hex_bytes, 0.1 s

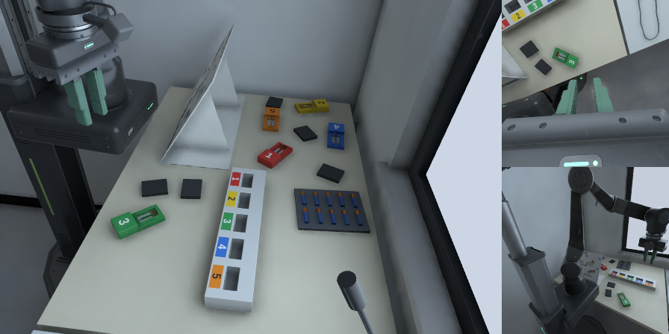R -222 309 486, -1 100 0, -41 0 -91, 23. Base. Camera 675, 3 64 77, 100 -5 0

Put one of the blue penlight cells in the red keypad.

8A27218BD8028078AED9C800800800
